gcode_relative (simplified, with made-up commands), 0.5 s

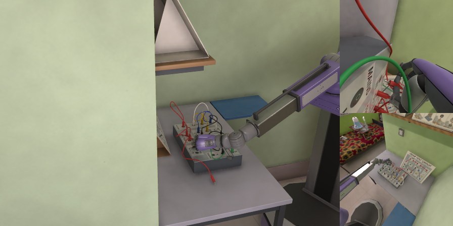R 814 -241 908, -13 -90 -42, 98 -17 7, 0, tips 16 37 105, 23 56 103, 7 32 70, -8 29 64, -17 31 56. Base. Camera 1866 964 1928, -53 -71 -47, -80 60 0

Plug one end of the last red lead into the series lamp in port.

G91 G1 X1.5 Y-3.7 Z-11.3 A0.0 B0.0 C0.0 S0.2
